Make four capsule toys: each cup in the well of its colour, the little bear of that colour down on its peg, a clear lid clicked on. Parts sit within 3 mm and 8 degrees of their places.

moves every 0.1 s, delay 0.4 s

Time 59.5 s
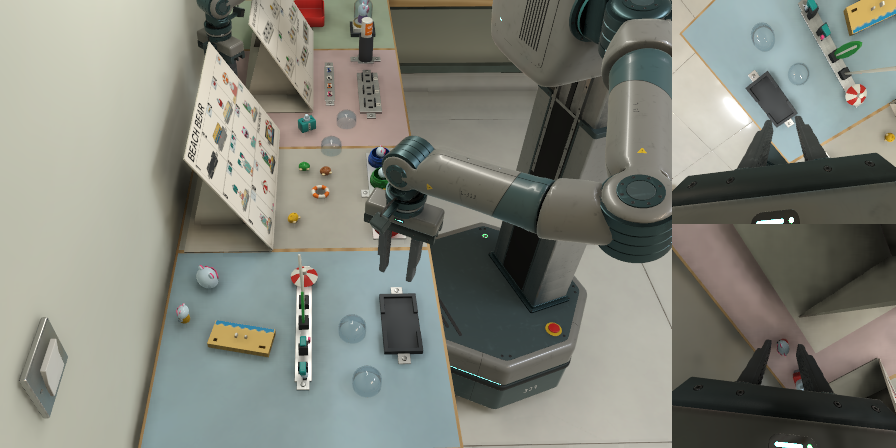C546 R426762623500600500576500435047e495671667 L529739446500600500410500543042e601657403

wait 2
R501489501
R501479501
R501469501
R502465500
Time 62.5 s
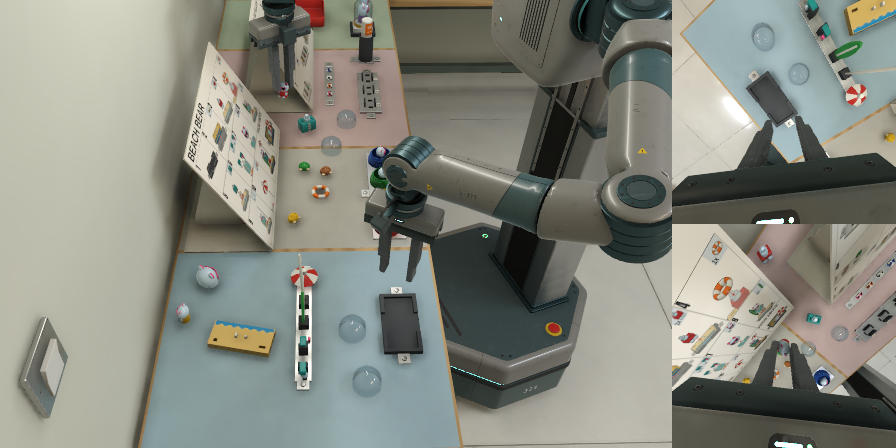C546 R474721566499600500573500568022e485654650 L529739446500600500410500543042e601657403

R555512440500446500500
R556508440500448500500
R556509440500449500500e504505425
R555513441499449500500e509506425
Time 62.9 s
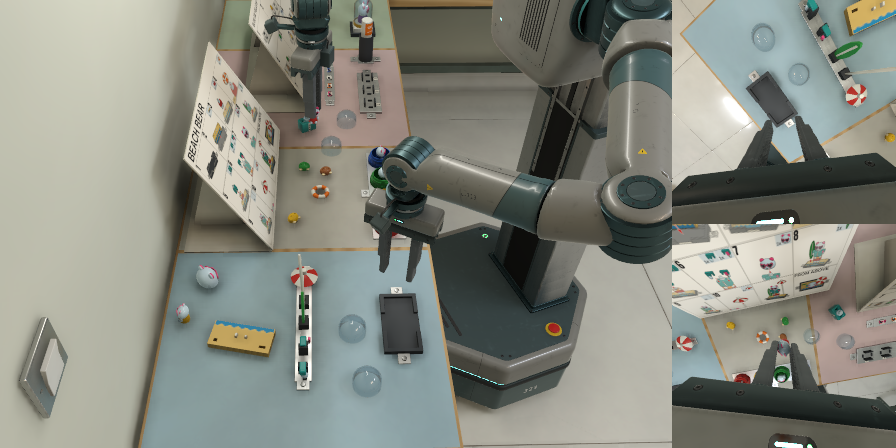C546 R491725545500600500517500599022e481658629 L529739446500600500410500543042e601657403

R554518441499450499500e513508427
R553521443499451499500
R547524449499456500500
R540526458499462500500
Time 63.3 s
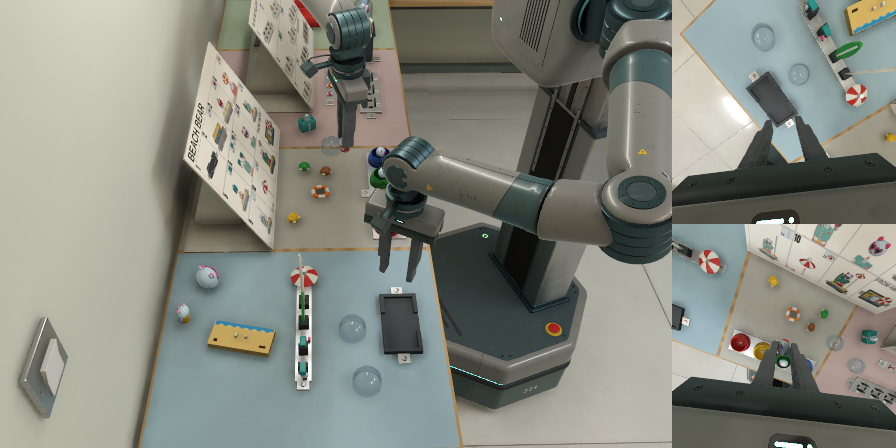C546 R510729524500600501457499590022e482659604 L529739446500600500410500543042e601657403

R528527473499473500500
R516526486499483500500
R507518495
hold
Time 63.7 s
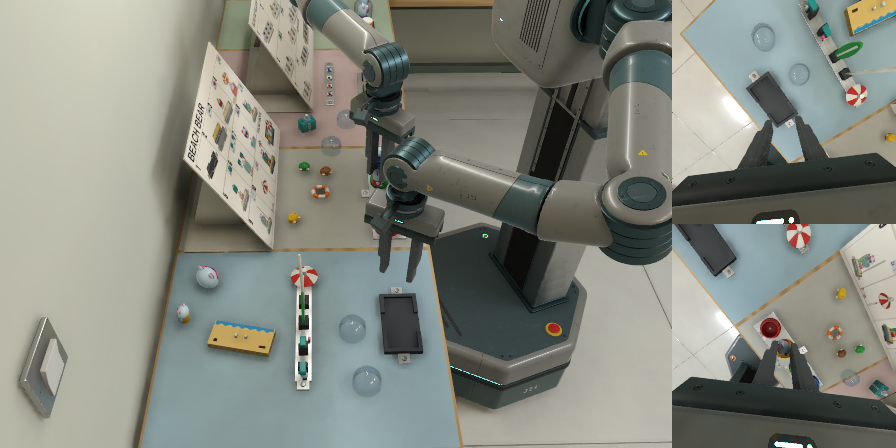C546 R526737506500600501418500557022e488663582 L529739446500600500410500543042e601657403

hold
hold
hold
hold
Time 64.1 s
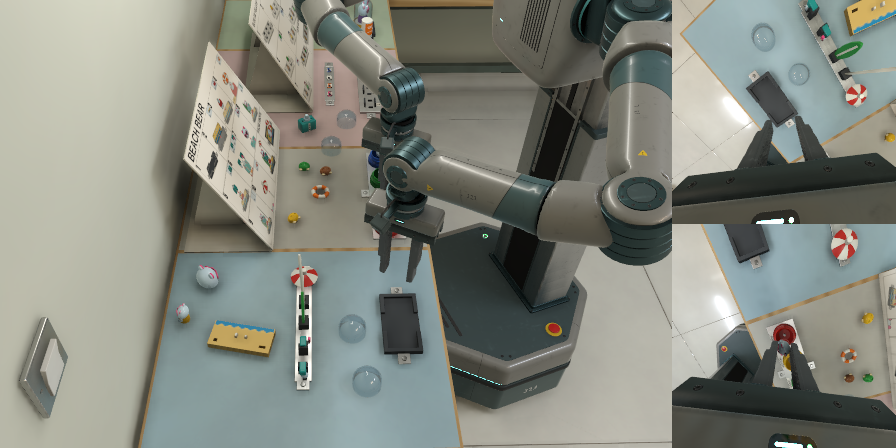C546 R529744502500600500410500544022e490667577 L529739446500600500410500543042e601657403

R500499502
hold
R500499503
hold
R500499502
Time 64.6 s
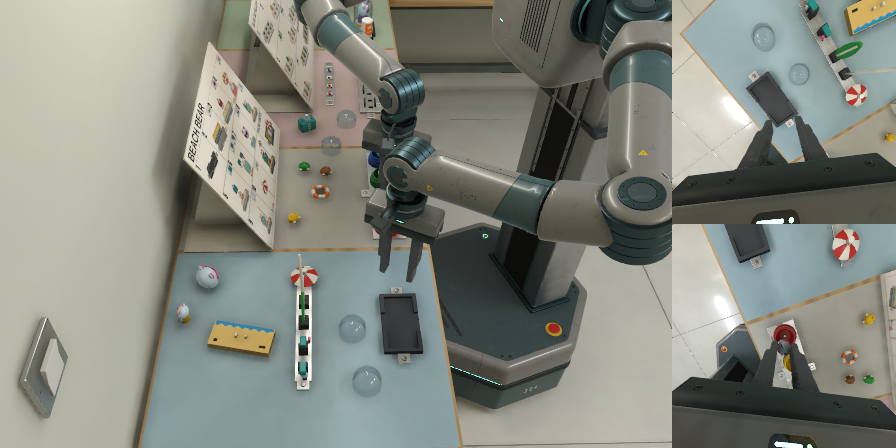C546 R530744502500600500410500544022e490667577 L529739446500600500410500543042e601657403

hold
hold
R500509501
R500519500
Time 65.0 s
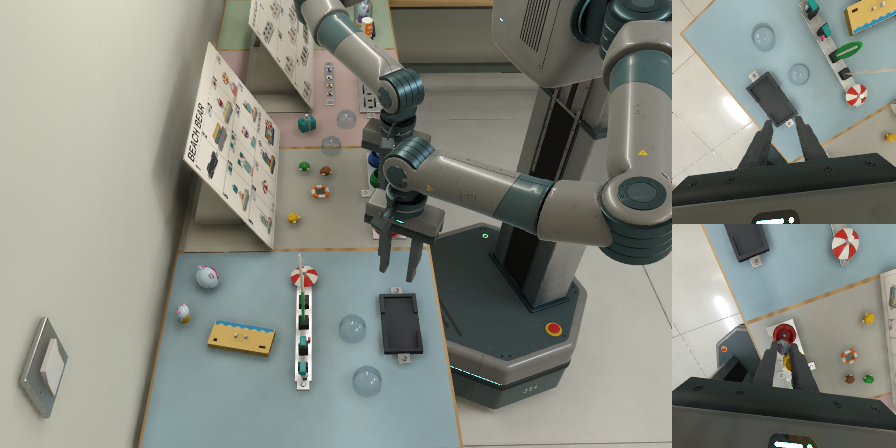C546 R529744503500600500410500544022e490667577 L529739446500600500410500543042e601657403

R500529501
R500531501
R500528501
R500521501
R500514501
R501509501
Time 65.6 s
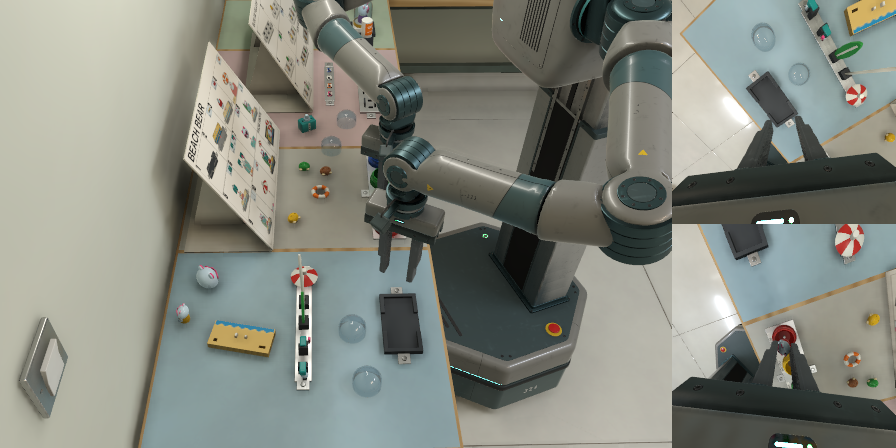C546 R529750502500600500410500544022e491672577 L529739446500600500410500543042e601657403

R501507501
R501506501
R501505501
hold
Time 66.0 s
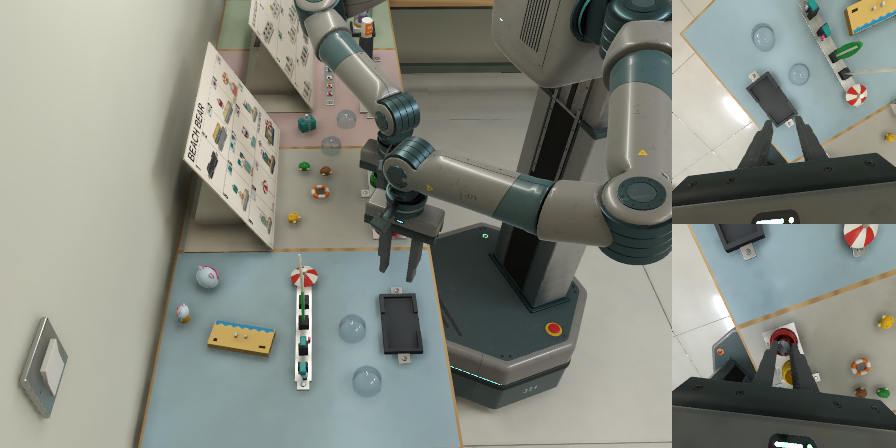C546 R529758502500600500410500544022e492676578 L529739446500600500410500543042e601657403

hold
R501500501500500500520
R501499501
hold
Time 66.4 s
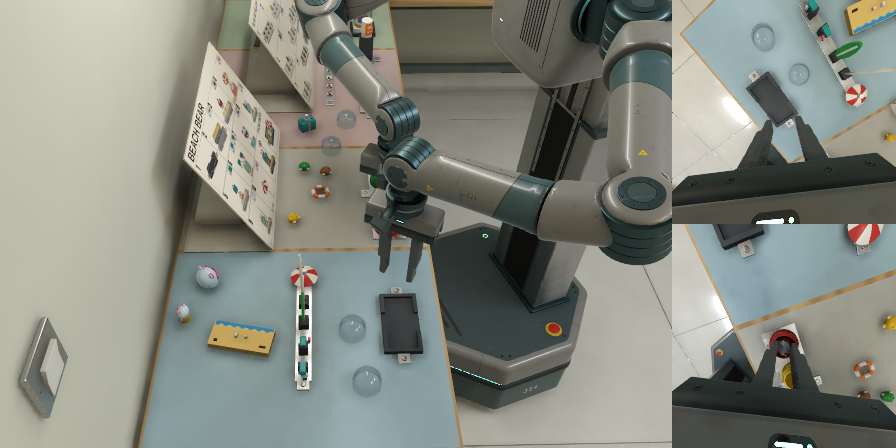C546 R529760502500600500410500544022e493677578 L529739446500600500410500543042e601657403

hold
hold
hold
R500487502
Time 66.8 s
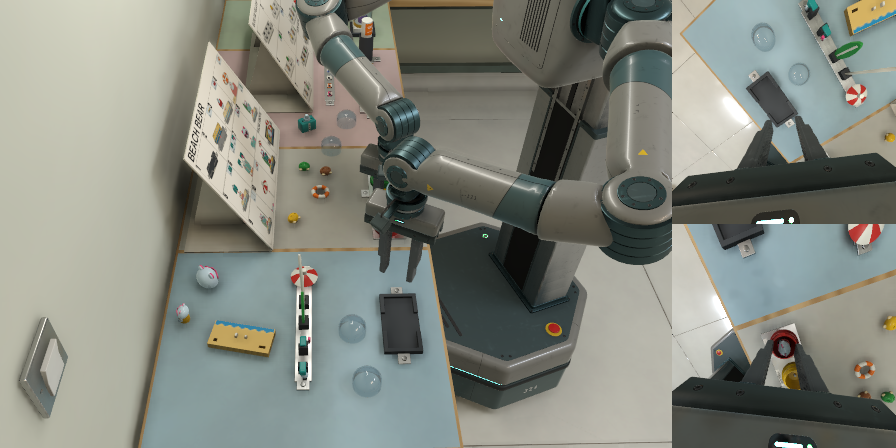C546 R529760502500600500410500544042e493677577 L529739446500600500410500543042e601657403

R499476505500501500529
R493465515500503500500
R487463529500506500500
R478469548500509500500
R471480563500511500500
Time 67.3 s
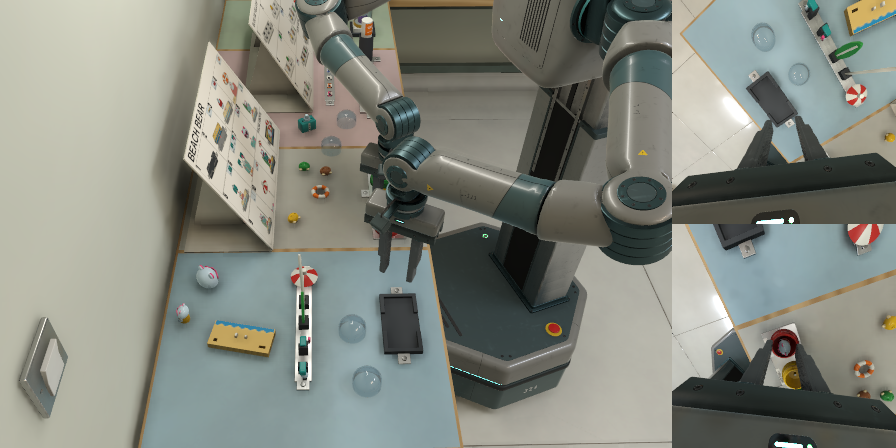C546 R529757503500600500410500544042e492675578 L529739446500600500410500543042e601657403

R467490574500512500500
R465495577500513500500
R465498578500514500500
R465499578501515500500
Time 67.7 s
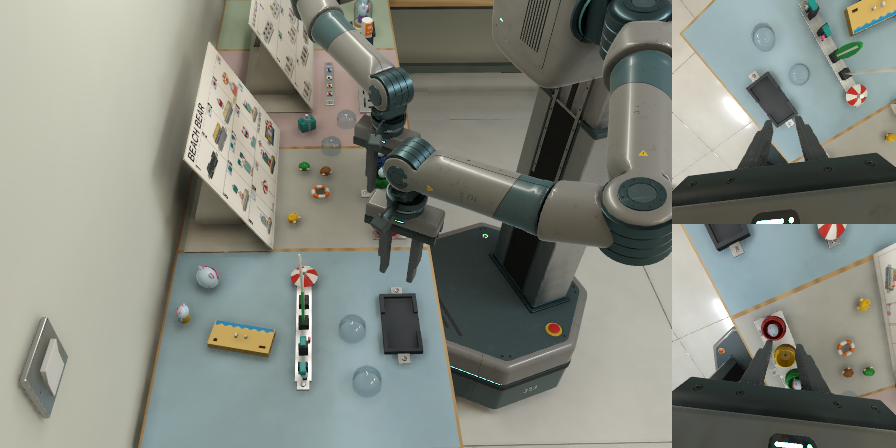C546 R524747513500600500414500550042e488669586 L529739446500600500410500543042e601657403

R465501578501514500500
R465503577501514500500
R468510571501512500500
R473517561501510500500
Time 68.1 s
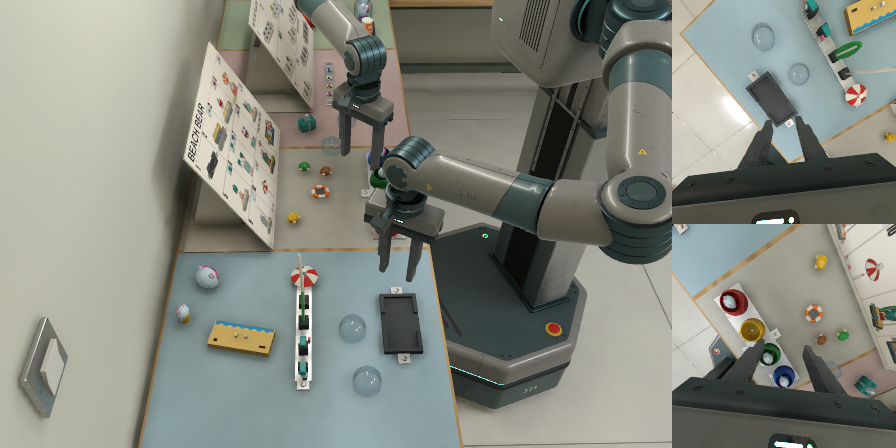C546 R512746538499600499422500563071e482666613 L529739446500600500410500543042e601657403

R482523543500507500500
R489524525500505500500
R496518512
hold
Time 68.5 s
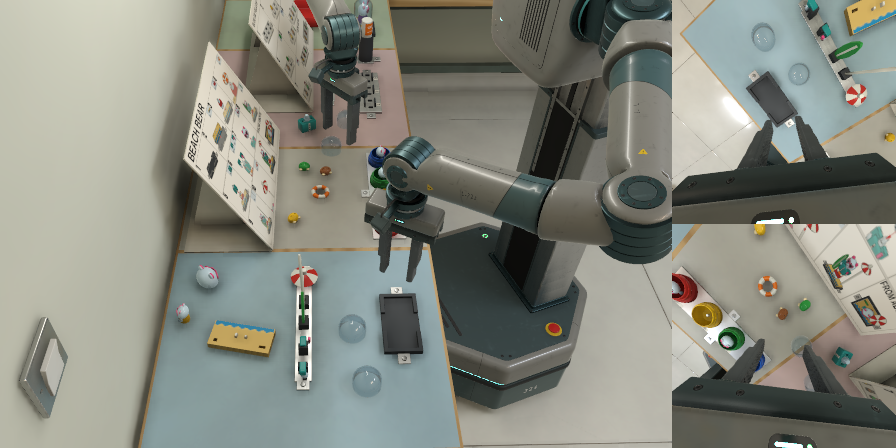C546 R500748565500600500434500575071e486665647 L529739446500600500410500543042e601657403

hold
hold
hold
R501508502
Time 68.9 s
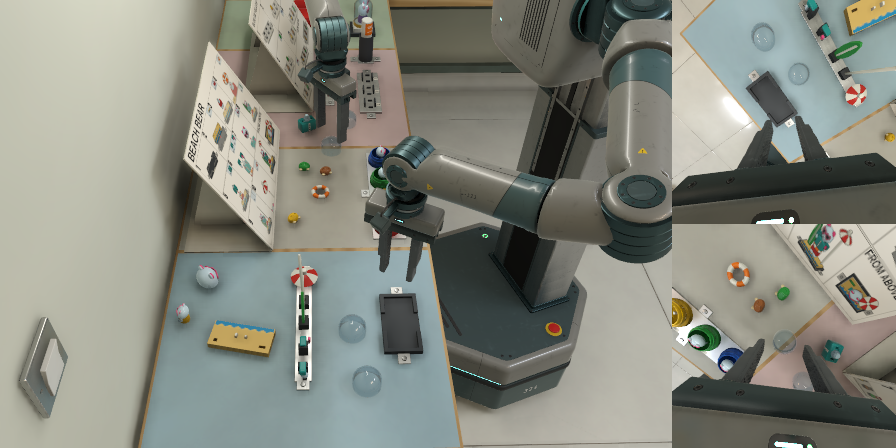C546 R497755571500600500437500578071e489668654 L529739446500600500410500543042e601657403

R501518503
R501526503
R501527502
R501524501
R501518501
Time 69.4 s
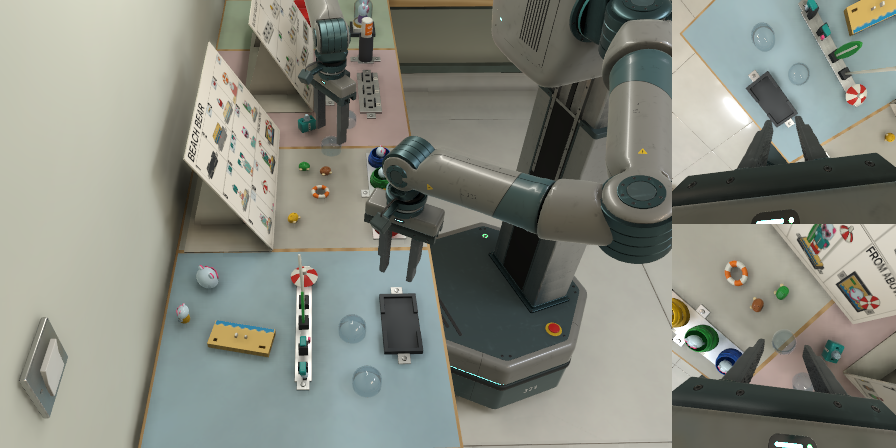C546 R497756571500600500437500578071e489668654 L529739446500600500410500543042e601657403

R501511500
hold
hold
R501500501500500500473
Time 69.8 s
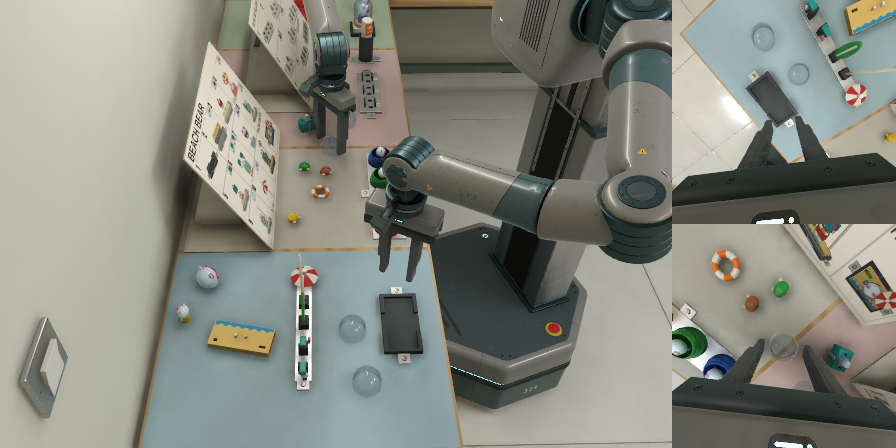C546 R497766572500600500437500578071e490674653 L529739446500600500410500543042e601657403

hold
hold
hold
hold
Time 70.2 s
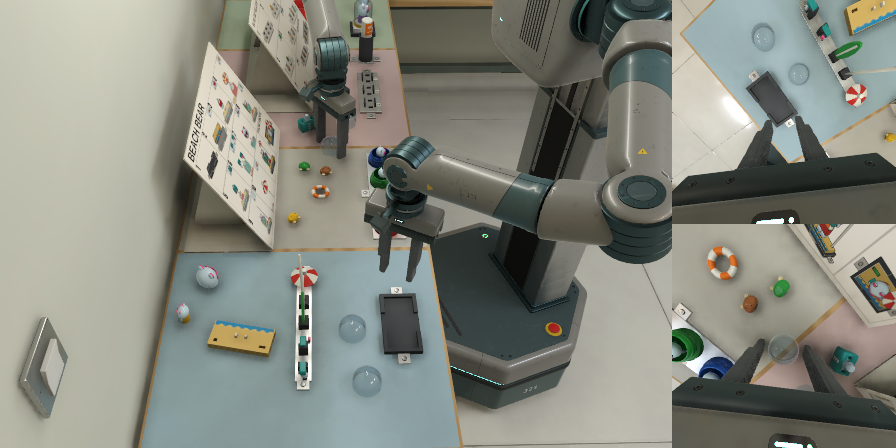C546 R497767572500600500437500578057e490675653 L529739446500600500410500543042e601657403

hold
R500489501500500500495
R500478500
R501463500
R503455498
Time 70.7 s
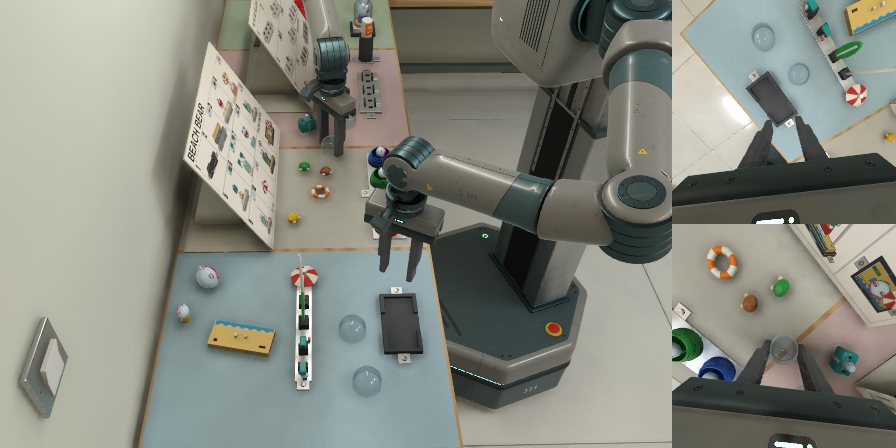C546 R497767572500600500437500578048e490675653 L529739446500600500410500543042e601657403

R510454492
R519458482e489479480
R532468470
R543479459
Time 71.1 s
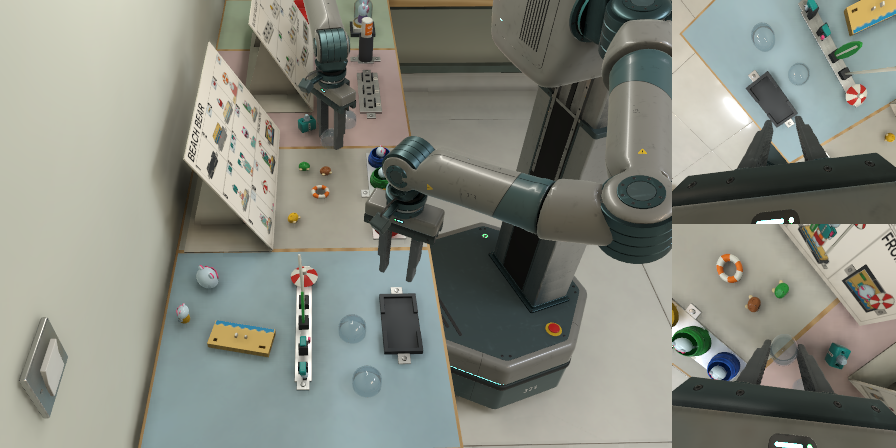C546 R497758572500600500437500578048e489670654 L529739446500600500410500543042e601657403

R550489452
R552495450
R549498453
R544499459
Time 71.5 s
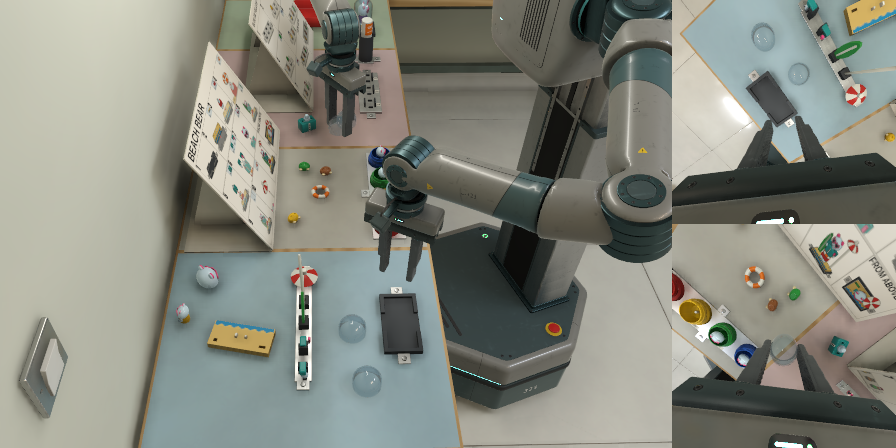C546 R506746563500600500437500578048e485665644 L529739446500600500410500543042e601657403

R534500468
R525501477
R515501487
hold
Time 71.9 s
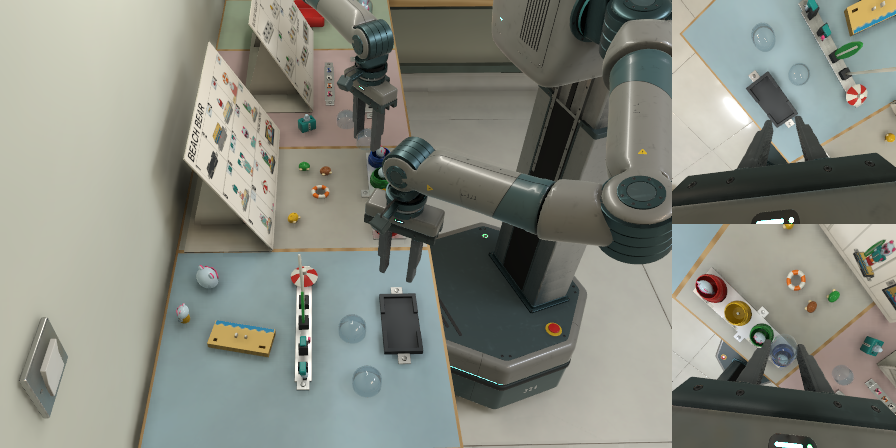C546 R522745547500600500437499578048e483670621 L529739446500600500410500543042e601657403

hold
hold
hold
R500509501
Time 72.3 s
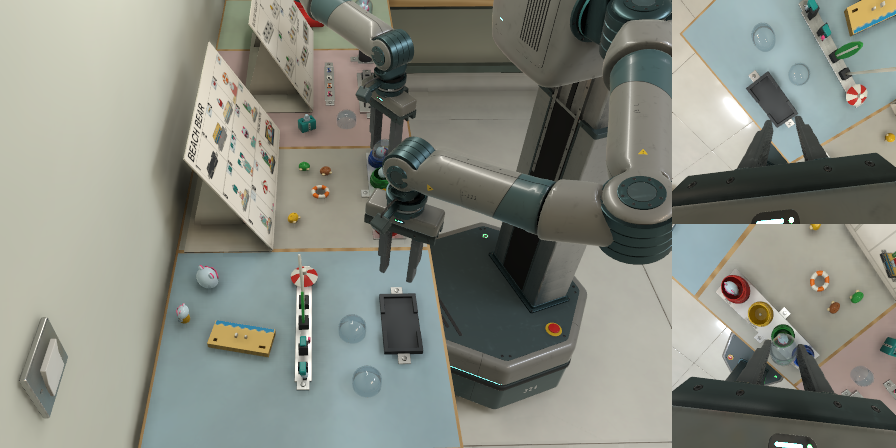C546 R528745540500600500437500578048e484672612 L529739446500600500410500543042e601657403

R500519501
R500528501
R500531501
R501528501
R501522501
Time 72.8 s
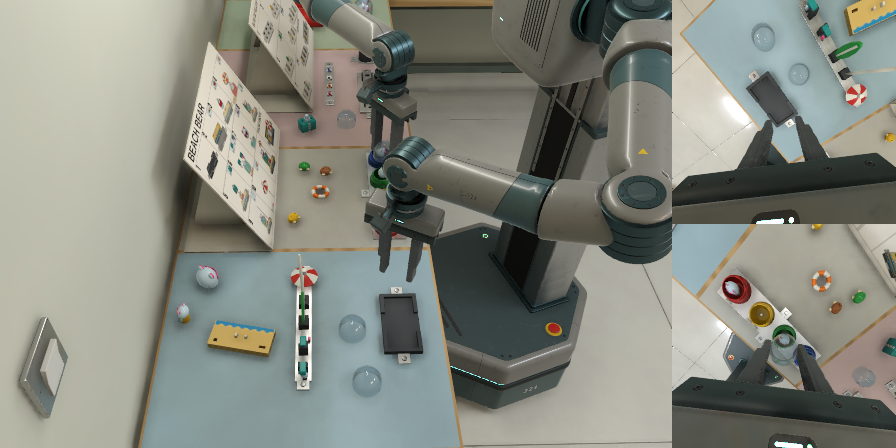C546 R528747540500600500437500578048e484672612 L529739446500600500410500543042e601657403

R501515501
R500511501
R500510501500500500504
R501510501
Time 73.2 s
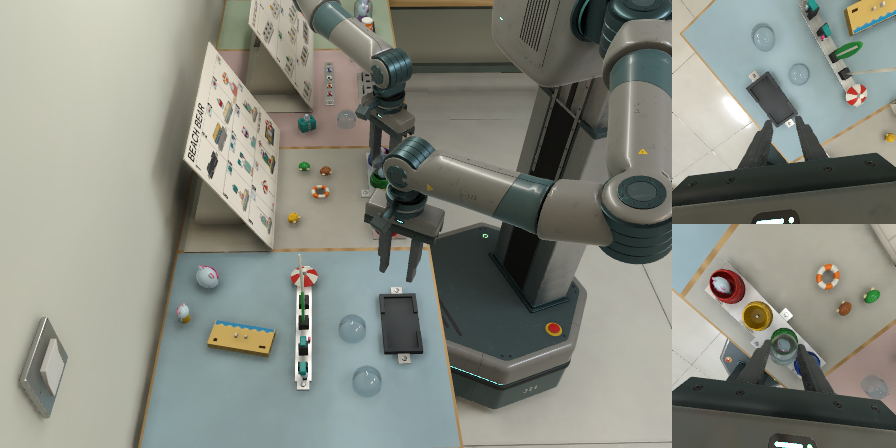C546 R528758540500600500437500578050e486680613 L529739446500600500410500543042e601657403

R501510501
R501511501
hold
R501511501500500500490
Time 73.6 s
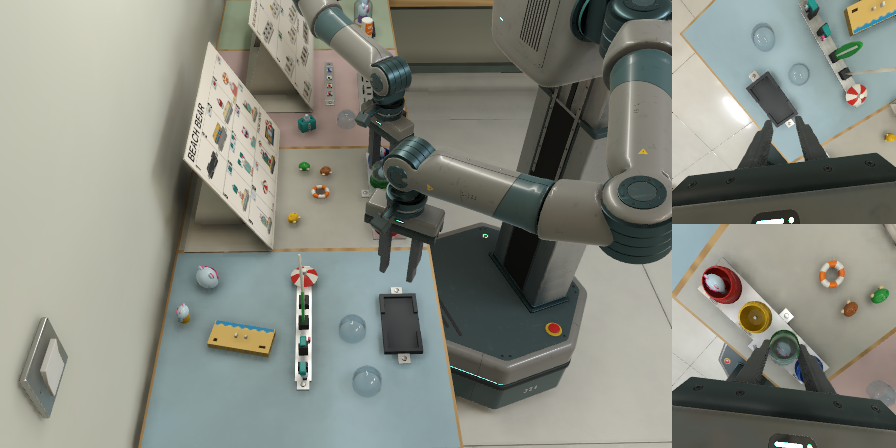C546 R528761540500600500437500578052e486682613 L529739446500600500410500543042e601657403

hold
hold
hold
hold
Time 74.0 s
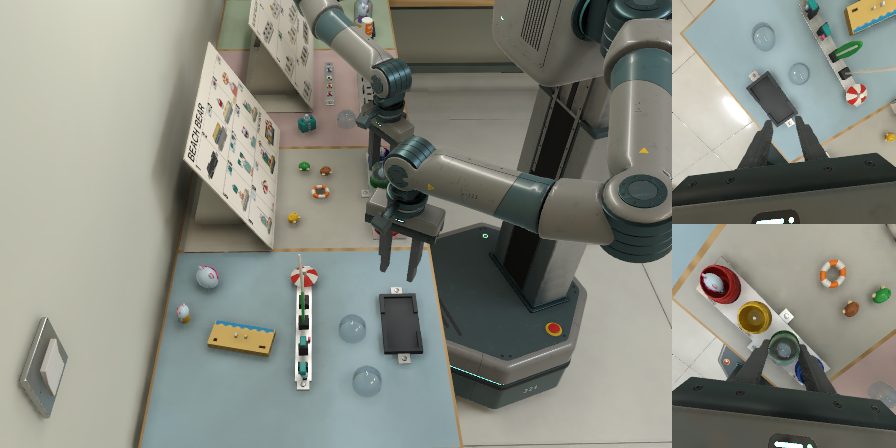C546 R528762540500600500437500578053e487682613 L529739446500600500410500543042e601657404

hold
R501504502
R501500502500500500515
R501499502
hold
R501496501499500500500
hold
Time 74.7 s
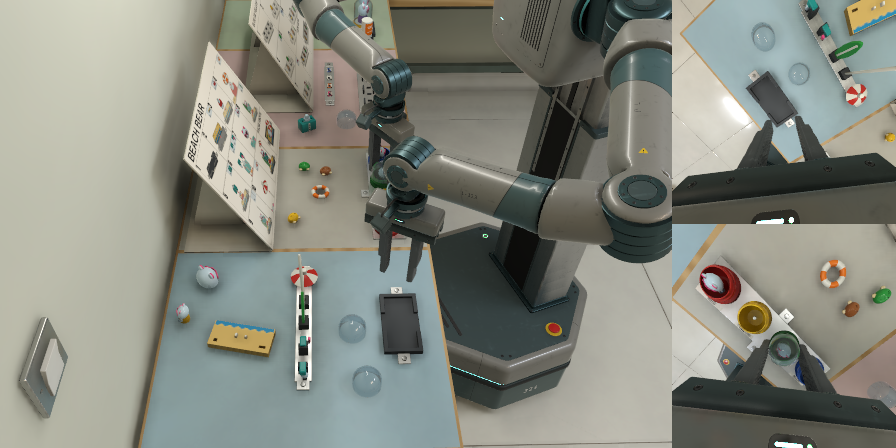C546 R528762540499600500437499578055e487683613 L529739446500600500410500543042e601657404

hold
hold
R500489501
R500478502500500500504
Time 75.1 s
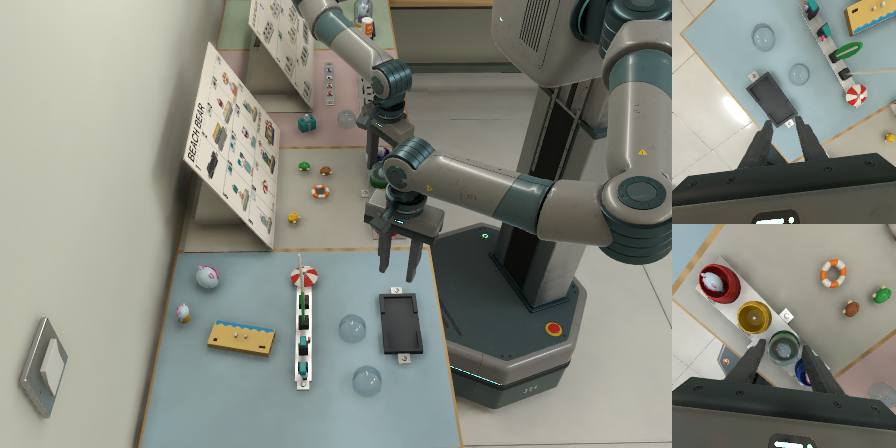C546 R528762540500600500437500578068e487682613 L529739446500600500410500543042e601657403

R498466507
R496462516
R489465533
R483473549
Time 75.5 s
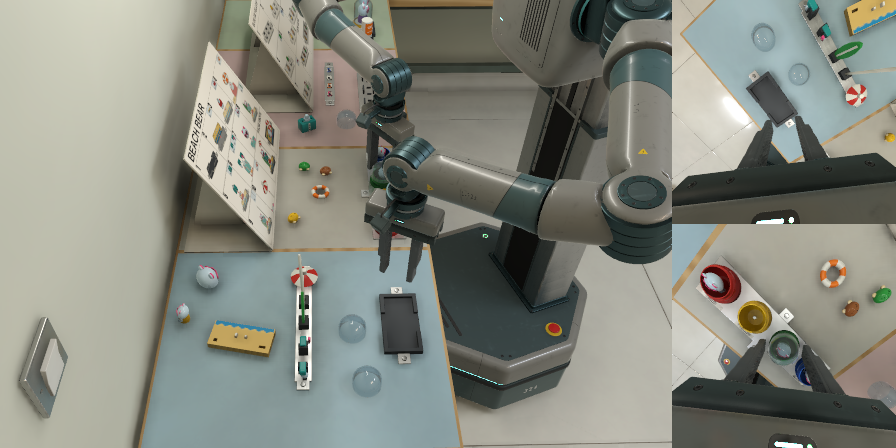C546 R528760540500600500437500578068e486681613 L529739446500600500410500543042e601657403

R478483562
R475491569e506478581
R475496572e513480587
R475499573
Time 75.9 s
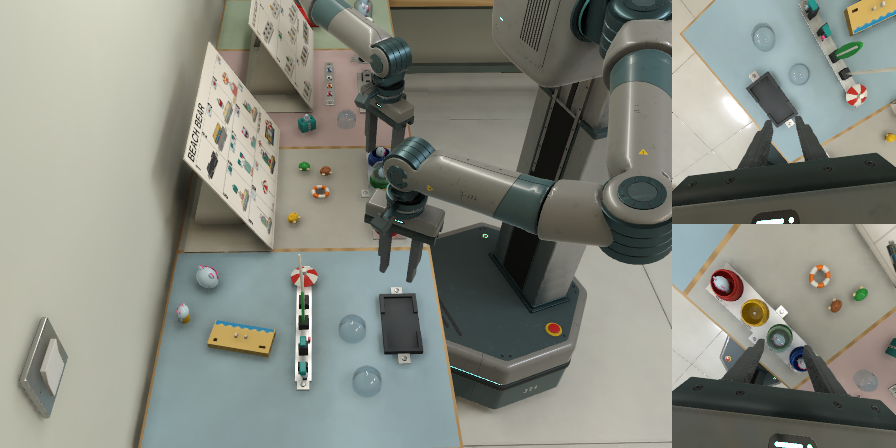C546 R526749547499600500437500578072e484673623 L529739446500600500410500543042e601657403

R475501573
R475504571
R478511563
R482519552
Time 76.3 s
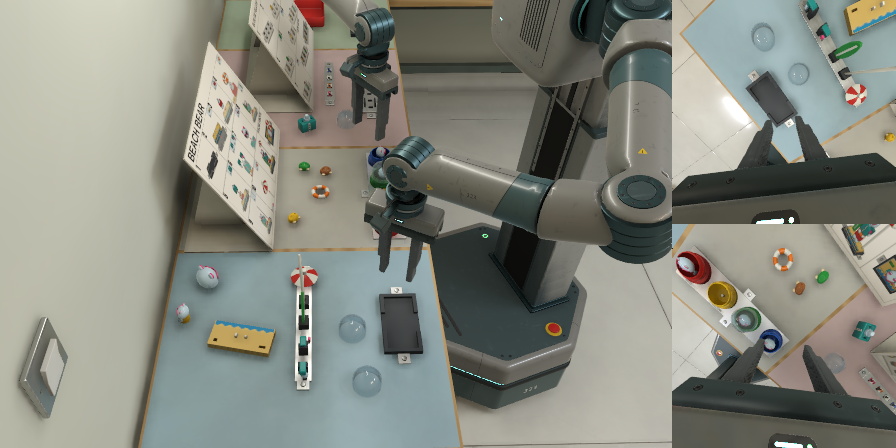C546 R517746569500600499437500578072e487666651 L529739446500600500410500543042e601657403

R488523536
R493523521
R497516509
hold
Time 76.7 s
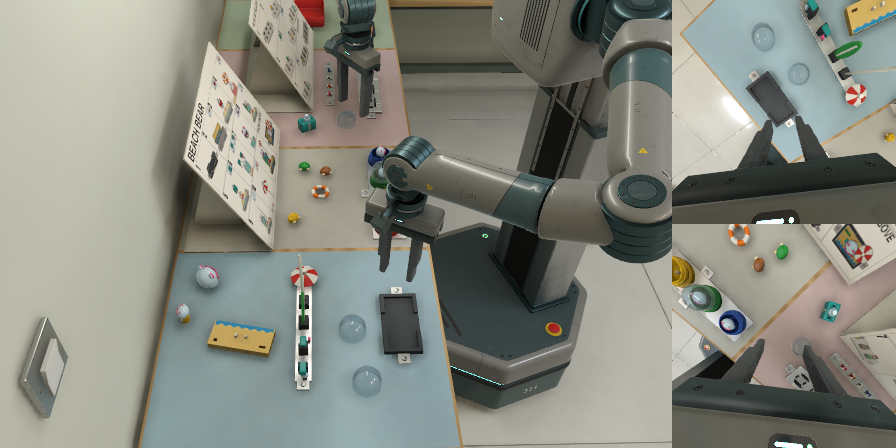C546 R509748592500600499437501578072e499663676 L529739446500600500410500543042e601657403

hold
R501500501
hold
hold
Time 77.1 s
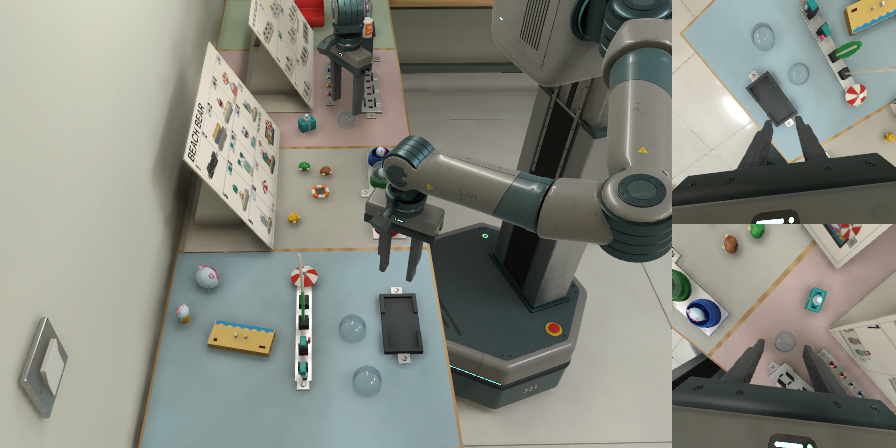C546 R507755599500600500437500578072e502665681 L529739446500600500410500543042e601657403

hold
hold
R501500499
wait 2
R501499500
hold
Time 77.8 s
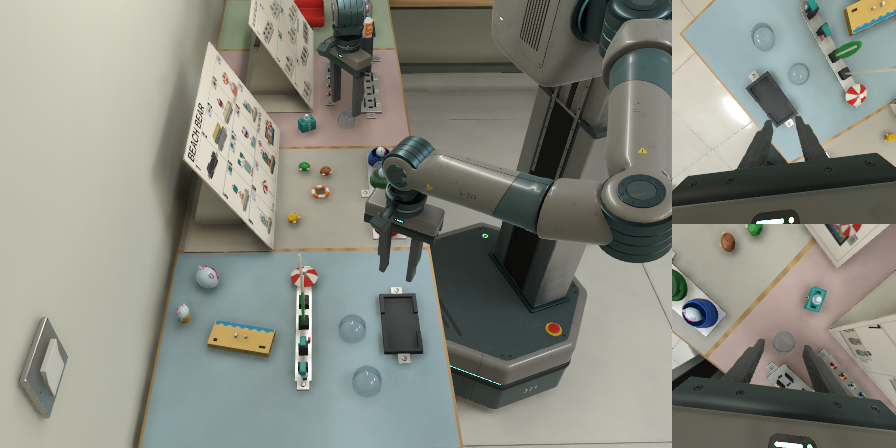C546 R507755599500600500437500578072e502665681 L529739446500600500410500543042e601657403

hold
R502508502
R502517503
R502525503e500510497
R502527502e499511494
R501524501
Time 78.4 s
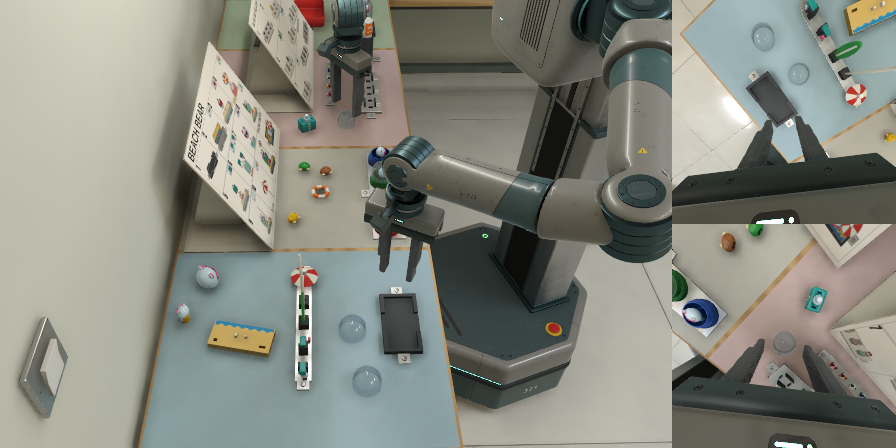C546 R507756599500600500437500578072e502665680 L529739446500600500410500543042e601657403

R501518500
R501510500
hold
R501501501
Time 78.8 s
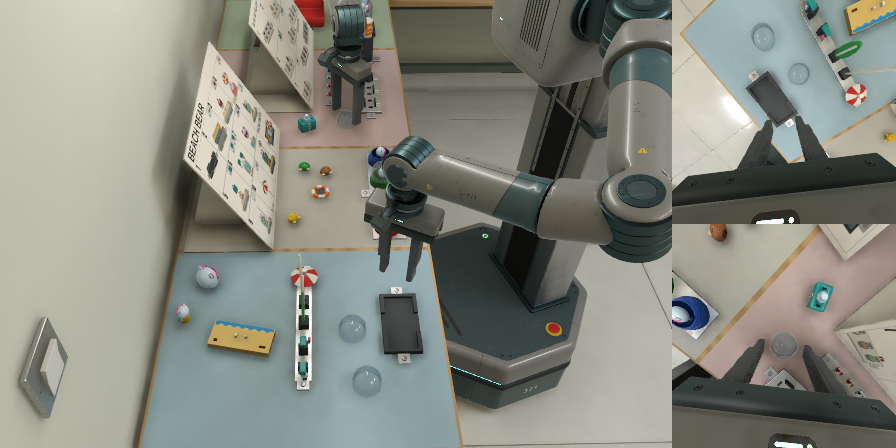C546 R507764599500600500437500578072e502669679 L529739446500600500410500543042e601657403

R501500501500500500472
hold
hold
hold
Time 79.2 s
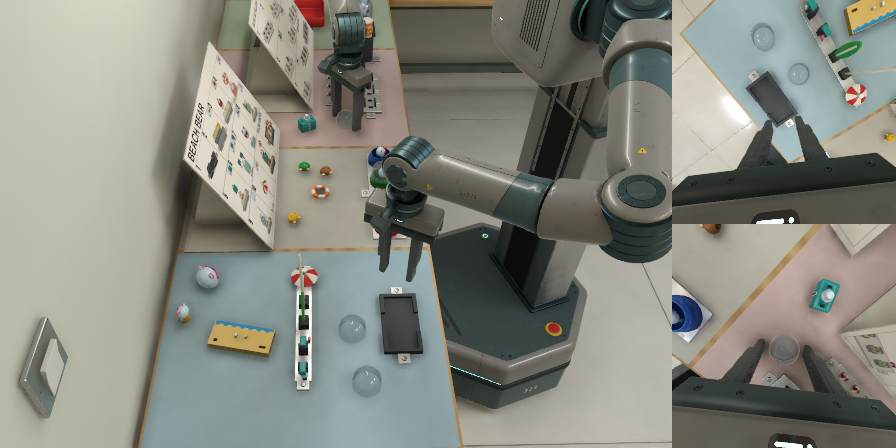C546 R507767599500600500437500578072e502670679 L529739446500600500410500543042e601657403

hold
hold
R501489500
R501478500
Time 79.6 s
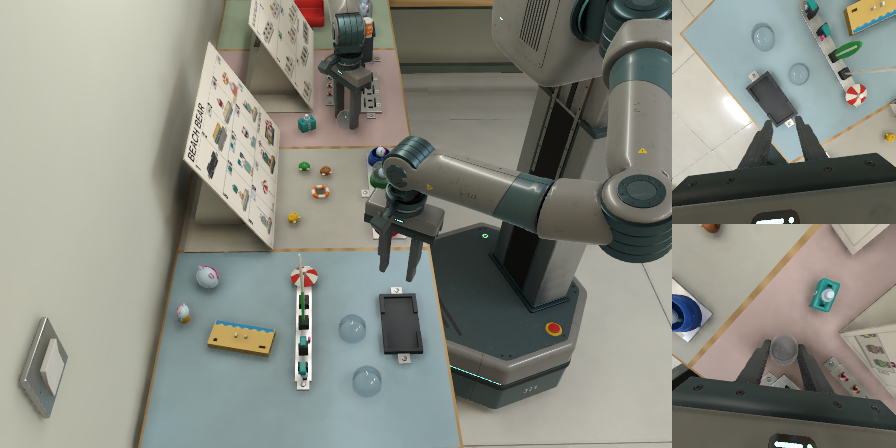C546 R507767600500600500437500578048e502670679 L529739446500600500410500543042e601657403

R501463499
R503455497
R507453488
R513458477
R522469460e471494456
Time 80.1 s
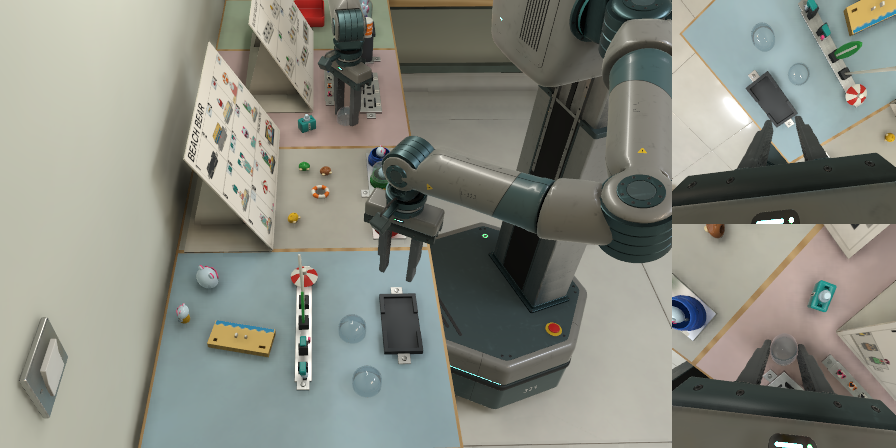C546 R507763599500600500437500578048e502669679 L529739446500600500410500543042e601657403

R528479447
R533489438
R535495435
R534499440
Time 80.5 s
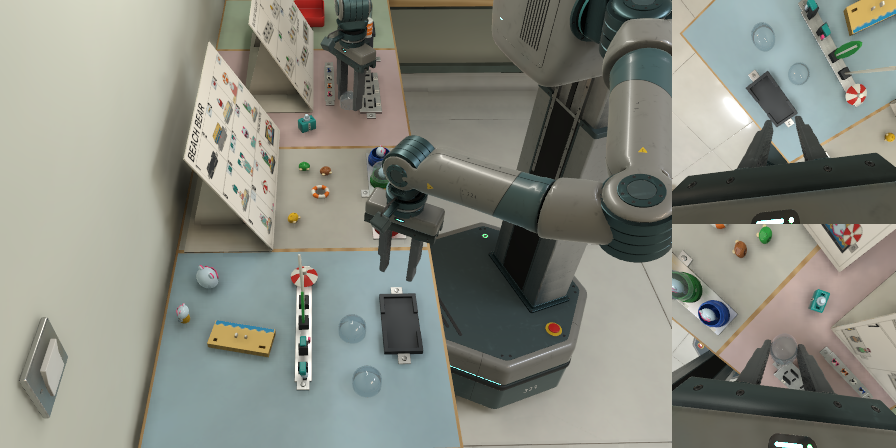C546 R510749595500600500437500578048e500663678 L529739446500600500410500543042e601657403

R530500447
R523500459
R517500470
R510500483
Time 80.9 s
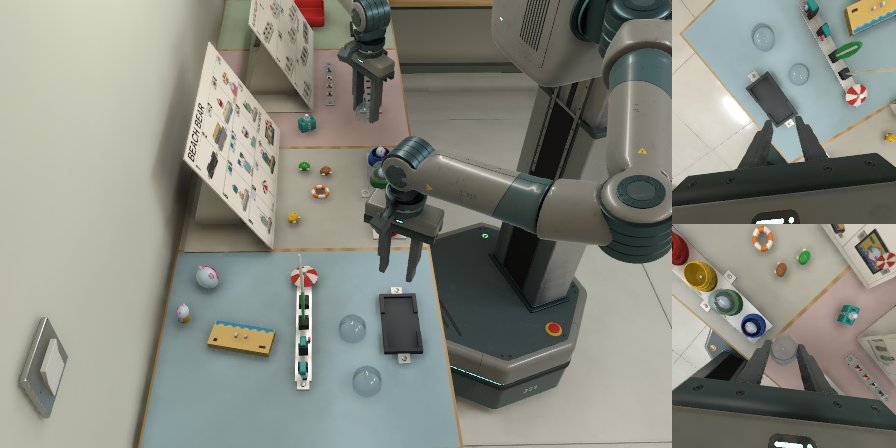C546 R520745574500600501437499578048e489666655 L529739446500600500410500543042e601657403

R505500493
hold
hold
hold
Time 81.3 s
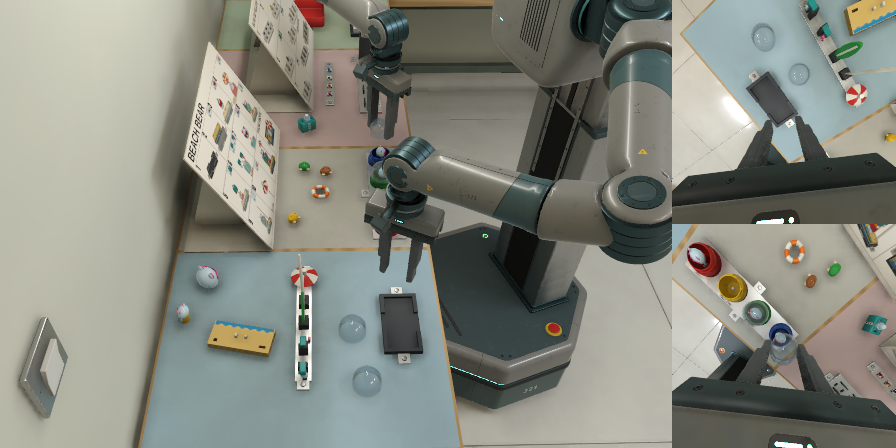C546 R527745560500600500437500578048e484671632 L529739446500600500410500543042e601657403

hold
hold
R500500502
hold
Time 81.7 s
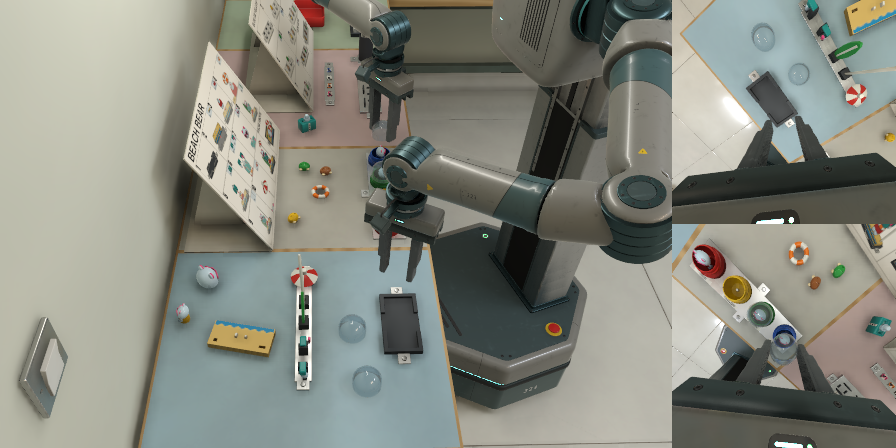C546 R528745559500600500437500578048e484671631 L529739446500600500410500543042e601657403

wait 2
R501499501
hold
R501501501
R501509501
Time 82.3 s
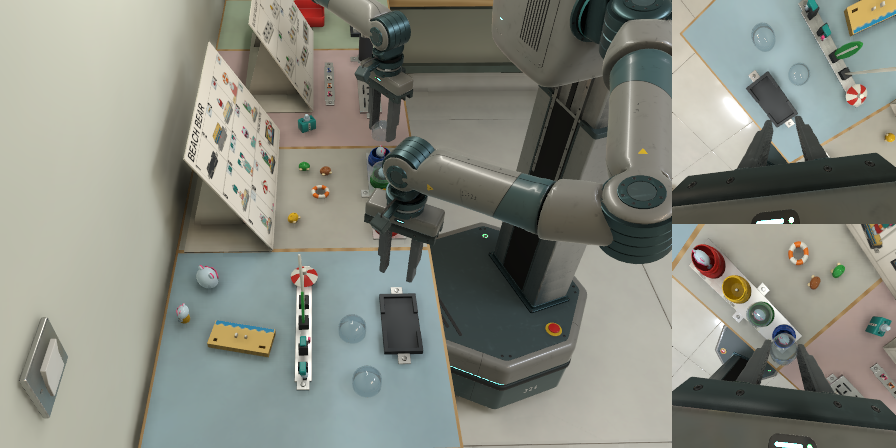C546 R528745559500600500437500578048e484671632 L529739446500600500410500543042e601657403

R501519501
R501527501
R501531501e505517502
R501527501
R501522501
R500515501
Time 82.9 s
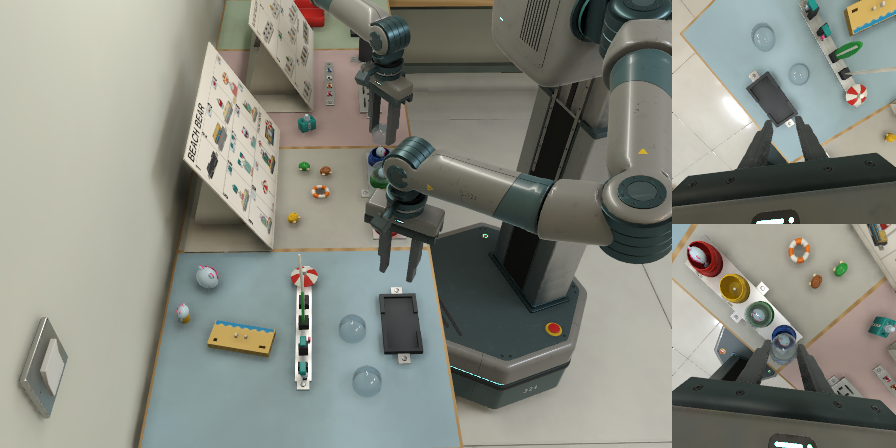C546 R528751559500600500437500578048e485675632 L529739446500600500410500543042e601657403

R500511501
R500510501500500500504
R501510501
R501510501
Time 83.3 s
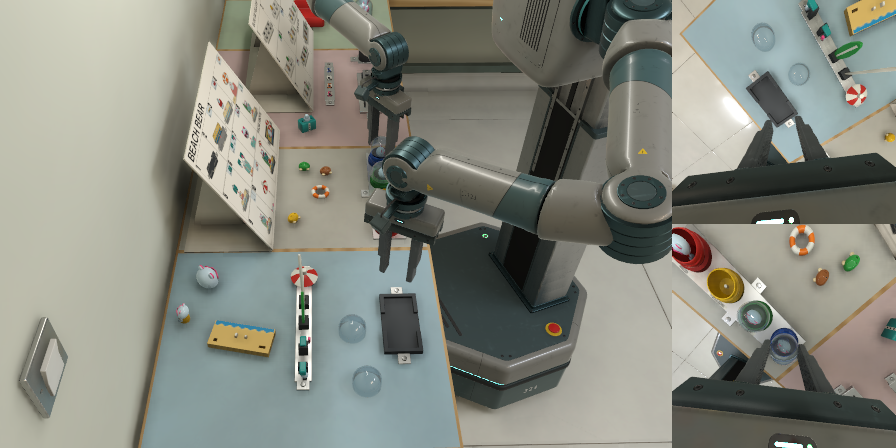C546 R528759559500600500437500578051e486679632 L529739446500600500410500543042e601657403

R501511501
R501512501500500500490
hold
hold
